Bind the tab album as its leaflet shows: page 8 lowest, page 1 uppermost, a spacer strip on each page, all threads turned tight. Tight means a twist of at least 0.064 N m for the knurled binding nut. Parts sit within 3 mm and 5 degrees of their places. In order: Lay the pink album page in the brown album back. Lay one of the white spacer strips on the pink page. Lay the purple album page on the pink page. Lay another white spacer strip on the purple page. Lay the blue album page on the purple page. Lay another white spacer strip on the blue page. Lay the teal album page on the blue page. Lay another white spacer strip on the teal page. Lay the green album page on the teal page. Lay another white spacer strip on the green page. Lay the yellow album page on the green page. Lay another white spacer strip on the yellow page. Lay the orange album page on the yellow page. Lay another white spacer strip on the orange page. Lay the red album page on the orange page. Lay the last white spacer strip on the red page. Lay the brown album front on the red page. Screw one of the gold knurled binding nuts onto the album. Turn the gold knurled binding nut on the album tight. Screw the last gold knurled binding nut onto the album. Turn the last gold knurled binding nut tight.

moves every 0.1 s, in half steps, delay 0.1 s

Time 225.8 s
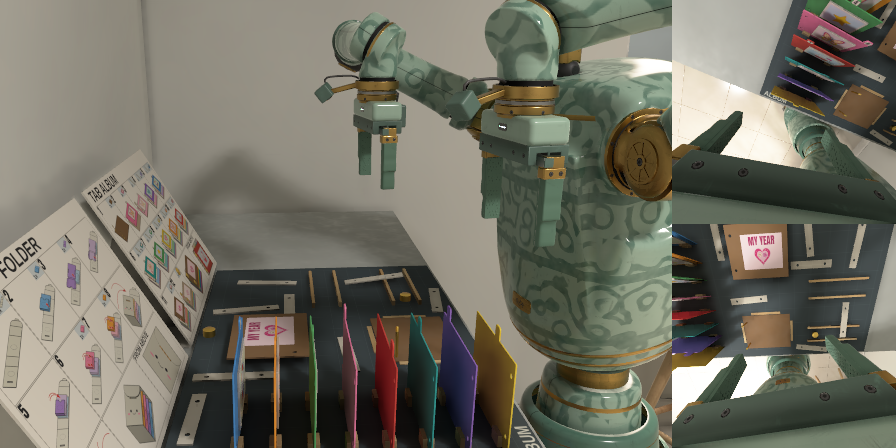C515 R516554522500600500475500597110e511501595 L550550435500600500474500597110e617482411

hold
B502504494
B507515479
B514528461
R498500495 L498502495 B518537450
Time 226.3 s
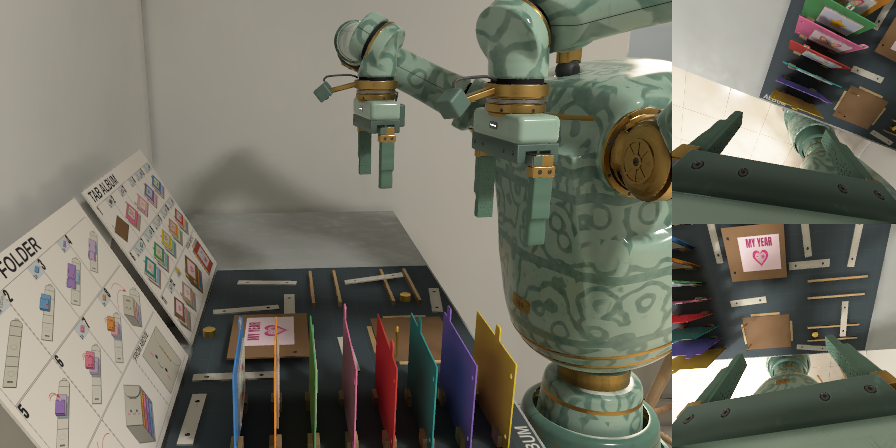C515 R515554522500600499481501598110e513501595 L544550433499600499480501598110e609482405

B519539448
B516533455
B510520471
hold
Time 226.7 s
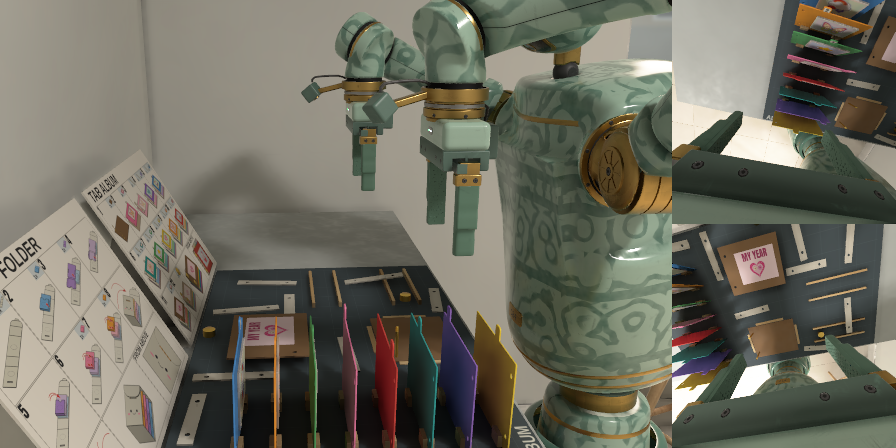C515 R510554520500600500493500600110e518501593 L528551428500600500493500600110e590482393

hold
hold
hold
hold
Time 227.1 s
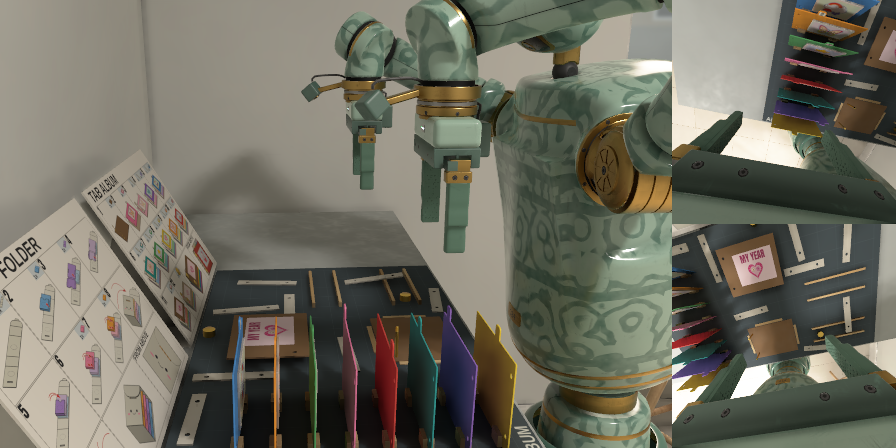C515 R510554521500600500493500600110e518501593 L528550429500600500493500600110e589482393

hold
hold
hold
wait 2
L501498498
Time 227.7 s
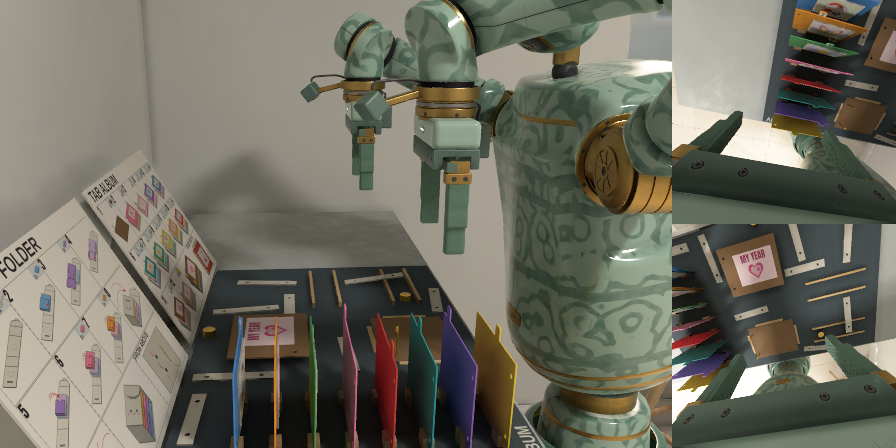C515 R510554521500600500493500600110e518501593 L528550429500600500493500600110e589482393

L503496490501496502500
L504494478501492502500
L506492464503488503500
L507490454505486505500e534530476
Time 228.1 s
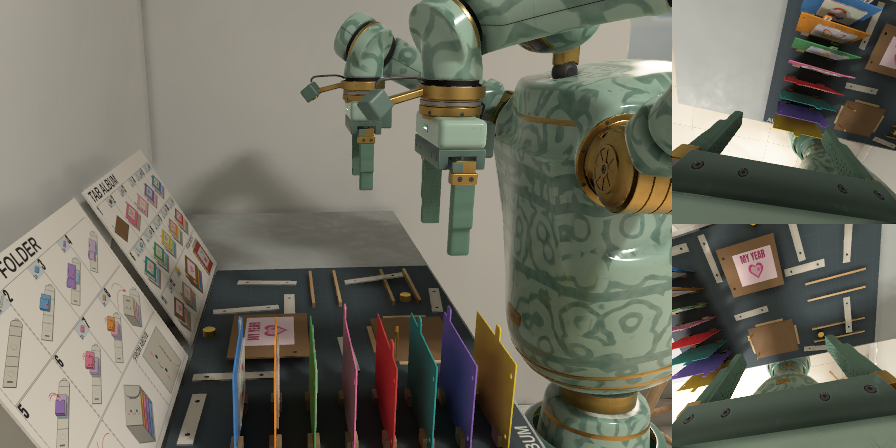C515 R510554521500600500493500600110e518501593 L528549424498600501488499599110e593484391

L509490446505484505500e540540470
L512494441507482506500e542548468
L515500440509482505500e543558466
L515508440512482503500e537570465
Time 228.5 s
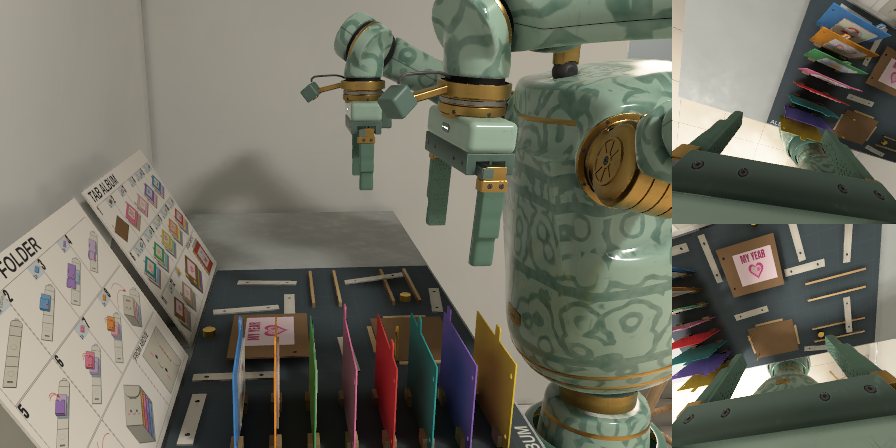C515 R510554521500600500493500600110e518501593 L531548412493600507476492597110e602495384

L514518444512484501500e529578464
L510526451512490501500e517582467
L503532459511494499500e505586468
L496538470509498498500e487588471
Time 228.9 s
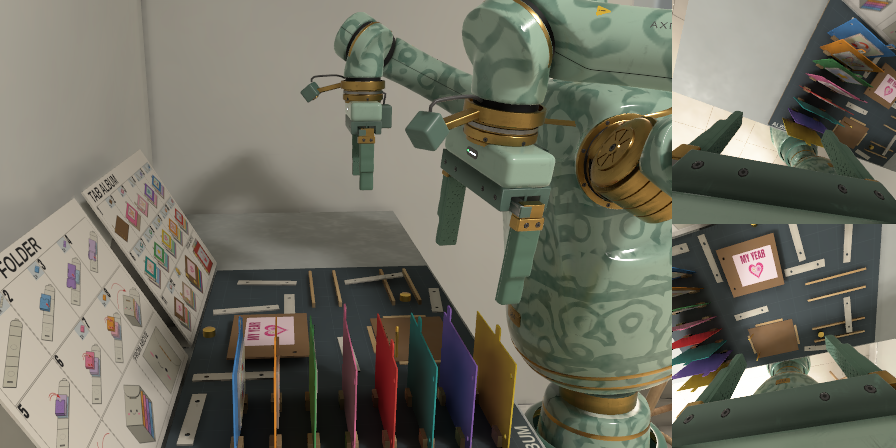C515 R510554521500600500493500600110e518501593 L533553402492598516468482593110e606512377

L485540479507502496500e470584475
L476540489505508495500e458576480
L469536498501512496500e446566485
L465528505497514497500e441552490
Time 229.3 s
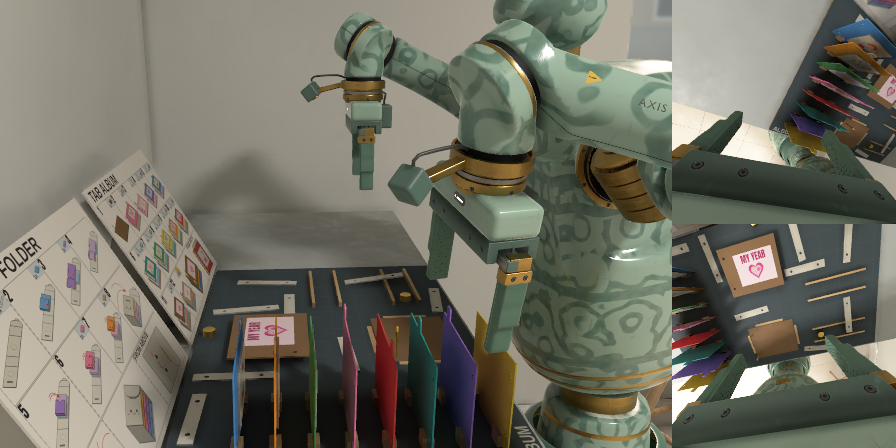C515 R510554521500600500493500600110e518501593 L527563400496598520473479594110e598528372

L460520510492516498500e435540496
Re502498501 L457514511488518497500e431528501
L457506511486516498500e433516502
L460498510484516500500e443504505
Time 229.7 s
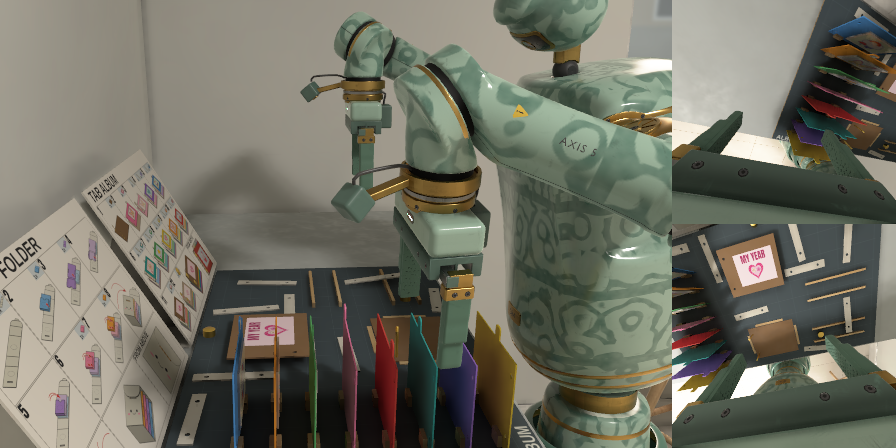C515 R510554521500600500493500600110e518501593 L519565402500599514483486598110e584535372

L464494509484514500500e446498508
L469490508485512500500e459492507
L478492506487508503500e467492507
L484492504491506502500e480492505
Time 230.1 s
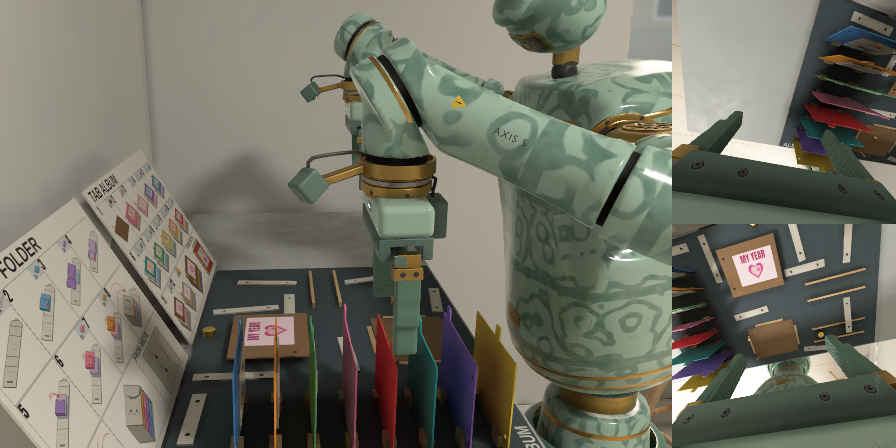C515 R510554521500600500493500600110e518501593 L512564403500600502492498600110e574533374

L489494501494504500500
hold
hold
hold
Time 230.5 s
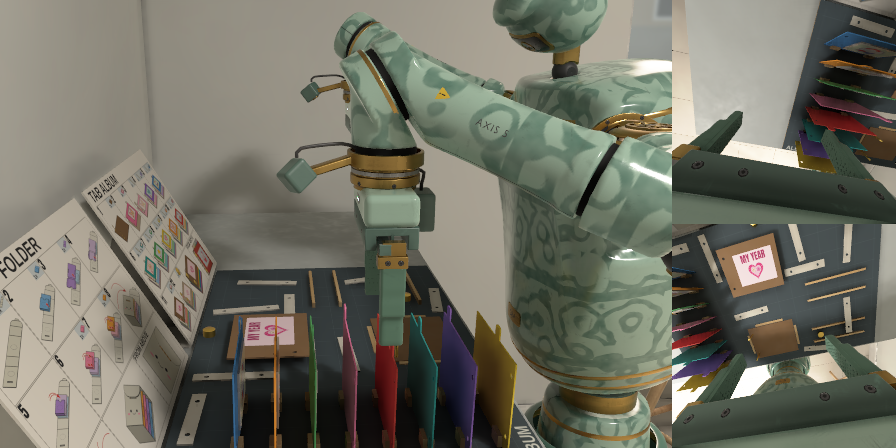C515 R510554521500600500493500600110e518501593 L511563403500600500494500600110e572533375

hold
hold
hold
L502498501
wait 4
R505500497497502497500
R512500495494506492500
R519502491491510487500e500506508
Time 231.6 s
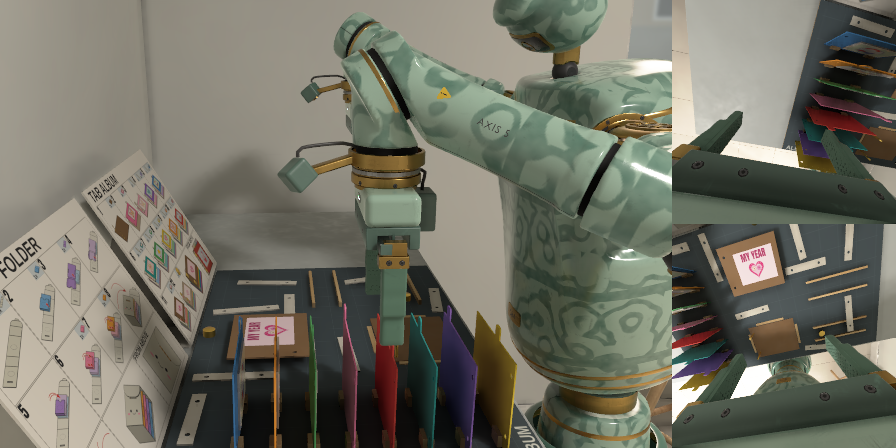C515 R511554520503600498495503600110e518502594 L511563403500600500494500600110e573533375

R525500486488514482500e499508510
R532498482484518477500e498514514
R537496479481522472500e497524520
R542492474479526465500e497526524 L501500502
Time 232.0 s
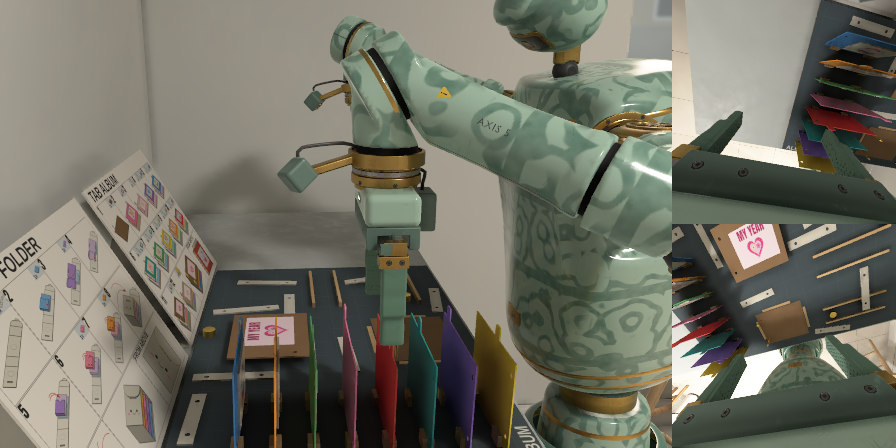C515 R518554516517597485509513599110e518505596 L511563403500600500494500600110e572533375

R544482471476532458500e498526522
R547470467476536452500e496530528
R549462466476540445500e498540531
R543450464476544437500e500542531
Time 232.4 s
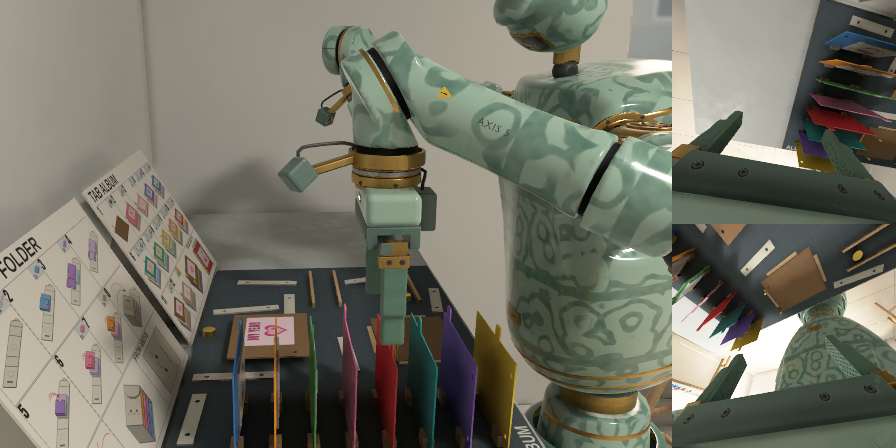C515 R528548509545579459545520587110e517511601 L511563403500600500494500600110e573533375

R533434464476550429500e503544534
R522420467478552421500e507540535
R508410471481552412500e508546538
R488400478483552404500e511546536
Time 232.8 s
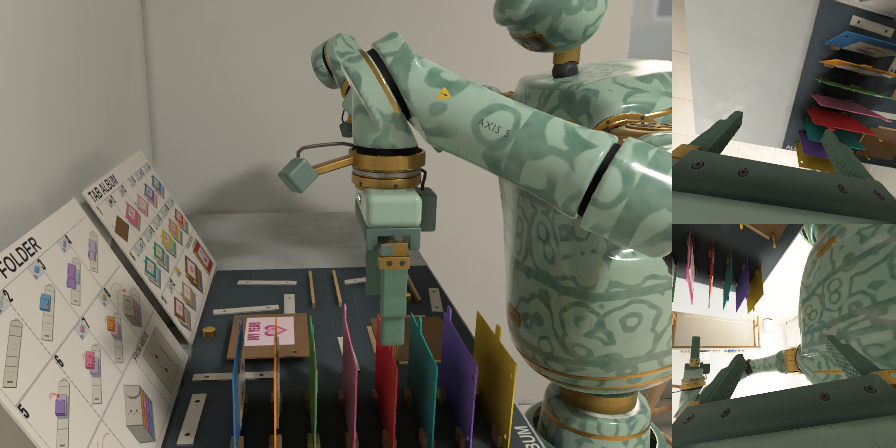C515 R532533502558546433576499565110e518520609 L511563403500600500494500600110e573533375

R464396486488552395500
R442396498490550387500
R420404511490546381500
R395416525489544375500
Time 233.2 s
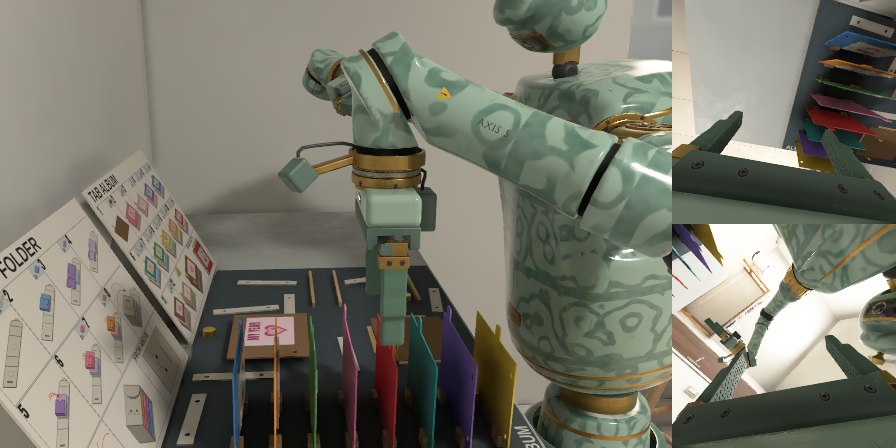C515 R520512502545496411570440539110e522529616 L511563403500600500494500600110e573533375

R377434538489540370500
R363458551487536368500
R354484563486532365500
R350512574482530362500
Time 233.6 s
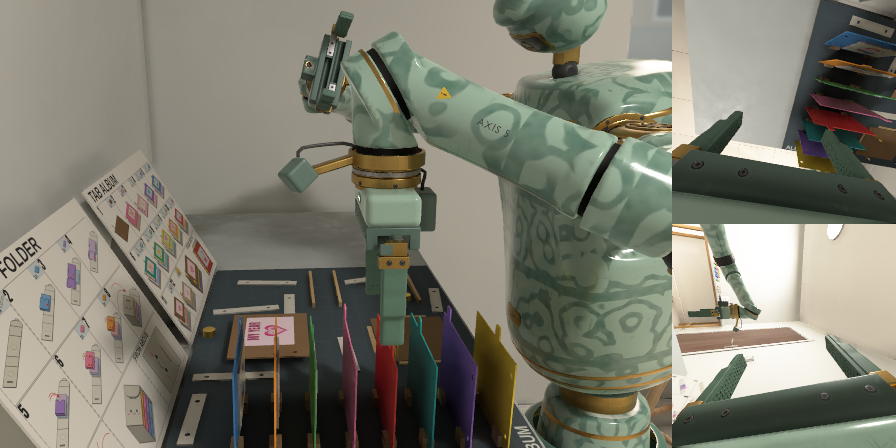C515 R492503512499465406500406535110e528537625 L511563403500600500494500600110e573533375

R358542583479528365500
R371568591479528367500
R391590592478528369500
R416608593477526373500
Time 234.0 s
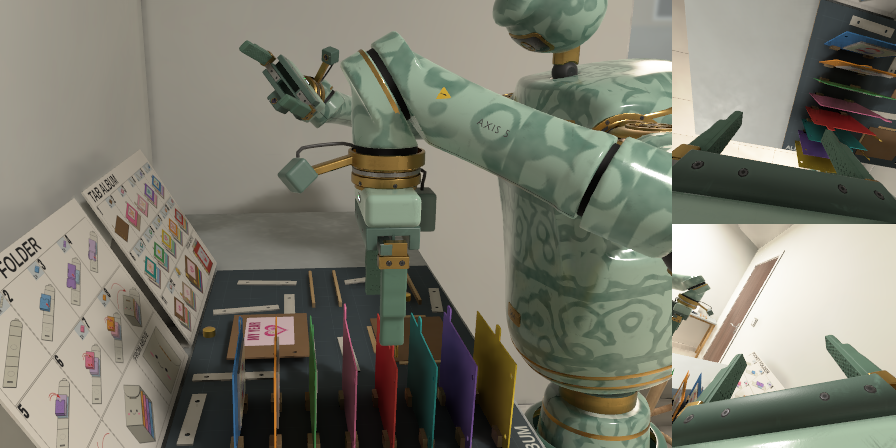C515 R465516530449478417433450554110e537543632 L511563403500600500494500600110e573533375

R444620590478526378500
R470624585478526384500e541512526
R497620576481524391500e539510523
R520614568481522397500e538504521
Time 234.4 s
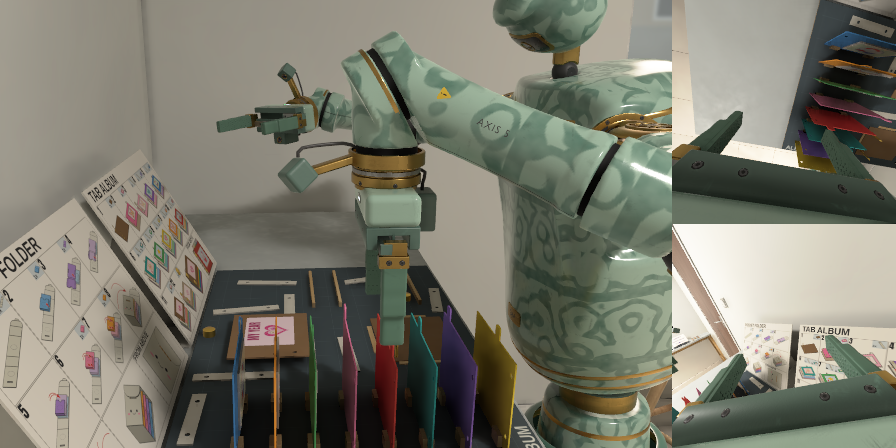C515 R459545550433523430436530571110e546545638 L511563403500600500494500600110e573533375

R538602558483520404500e536498520
R551590549487518413500e531498517
R558578543489516420500e527496514
R563564536491514429500e529498514
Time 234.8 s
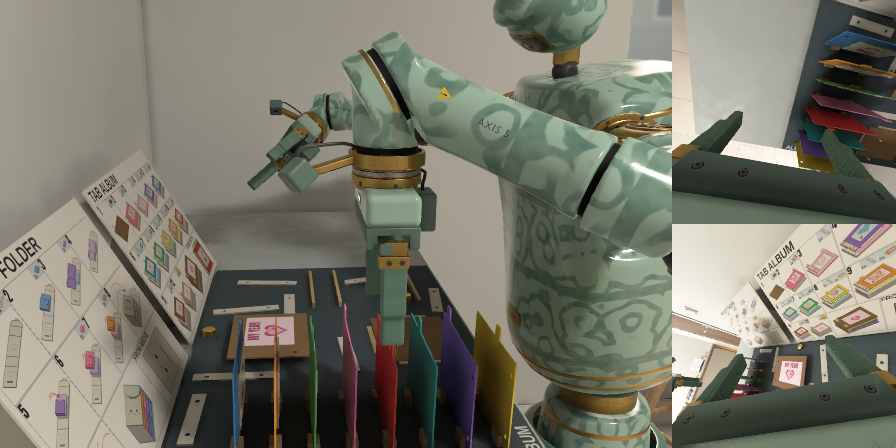C515 R468562559446551433472564572110e553545642 L511563403500600500494500600110e572533375

R564550530493512436500e524494511
R563540526495510443500e522494510
R556530522495508451500e520494510
R550522516497506460500e513496506
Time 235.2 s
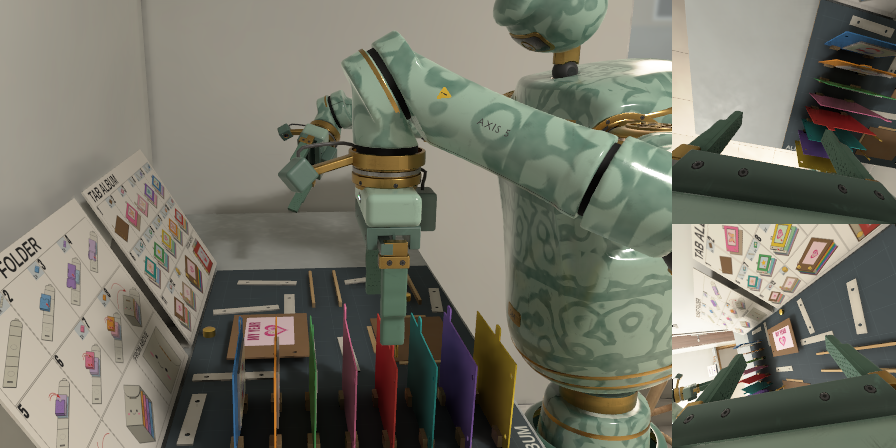C515 R482572566467568434511572569110e558544644 L511563403500600500494500600110e573533375

R540514513498504468500e511494505
R531510509498504477500e508498502
R521506506500502485500
R512504503500500492500
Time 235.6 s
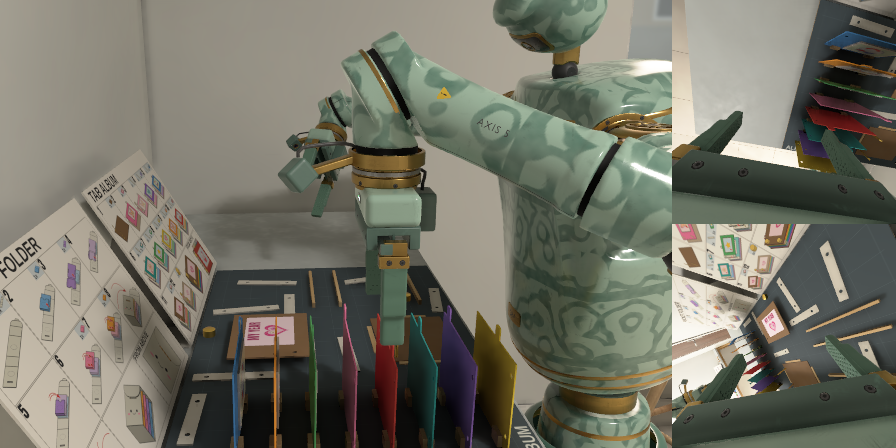C515 R488573567476572434523570568110e560543645 L511563403500600500494500600110e573533375

hold
hold
R502498501500500500500
hold
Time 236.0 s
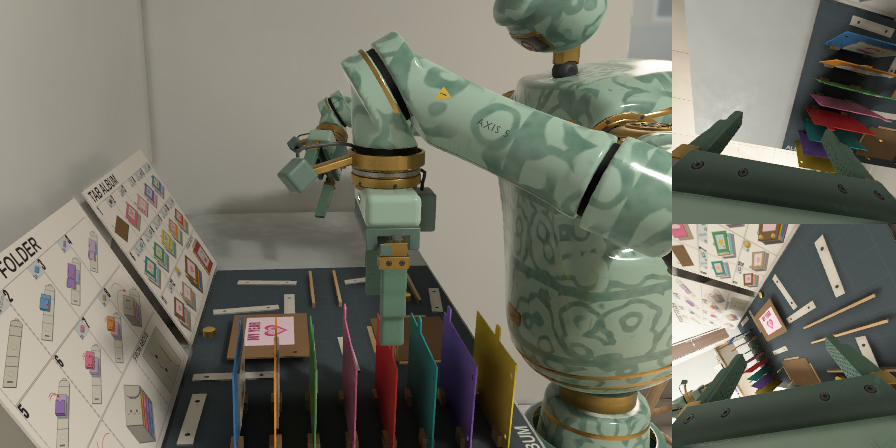C515 R489574567477572434524570568110e560543645 L511563403500600500494500600110e573533375

E496499
E481496
R500500500 E461491
E451488
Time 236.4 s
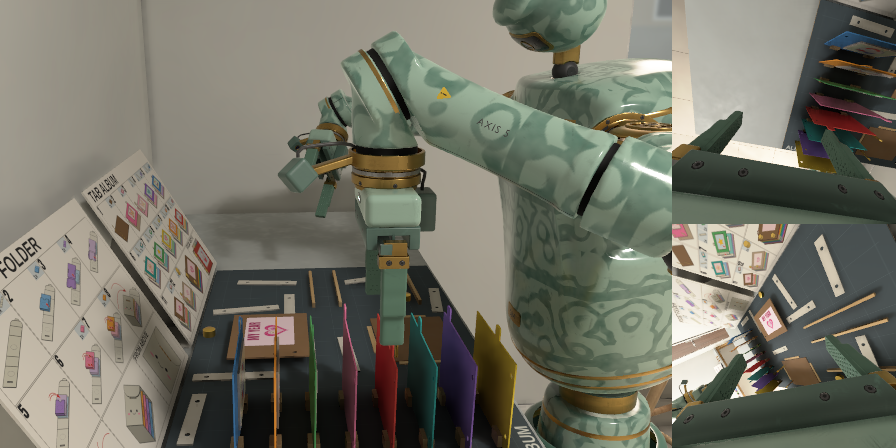C515 R488574567477572434524570568110e560543645 L511563403500600500494500600110e573533375

E460490
hold
hold
hold
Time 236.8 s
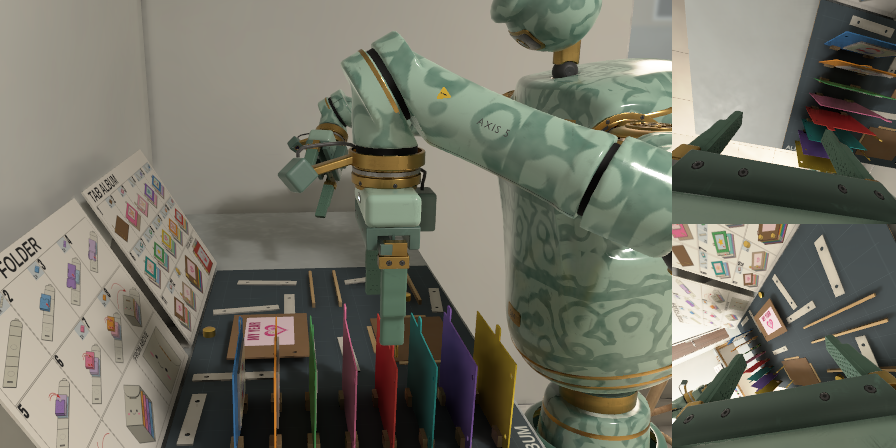C515 R488574567477572434524570568110e560543645 L511563403500600500494500600110e573533375

hold
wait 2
R504502474499490510460
R508506446499480520460
R509510422498472530460
